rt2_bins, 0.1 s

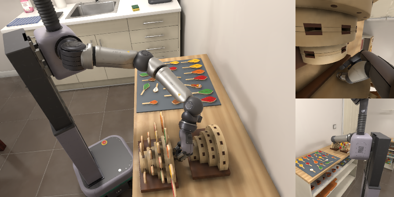R 227 -612 43, -54 29 -79, -29 -95 -15, 2, tips 10 28 105, 13 48 105, 5 37 63, -8 34 55. Base. Camera -17 -939 712, 33 67 -67, 84 -53 -11

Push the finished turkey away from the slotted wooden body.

0 128 128 128 128 128 128 237 129 129 128 128 128 128 128 128 128 128 128 128 128 128 128
